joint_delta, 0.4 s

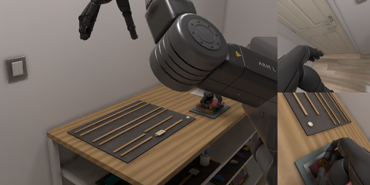R joints -48 28 69 92 83 -69 -54, 80 -642 37, 0 0 -100, 100 -7 0, 11, tips 18 29 106, 18 66 108, 7 44 70, -10 41 62, -22 41 56. L joints 112 22 -61 88 74 -112 59, 465 82 531, 0 0 -100, -100 0 0, 96, tips 15 12 123, 21 -106 124, 4 -106 125, -13 -107 122, -28 -104 102. Torso joints 360. Base. Camera 332 787 646, 8 -93 -35, -100 -9 0

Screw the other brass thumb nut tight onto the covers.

R500500500500500500500493t488505500i511493500m500500500r500500499l500500500 B500500500
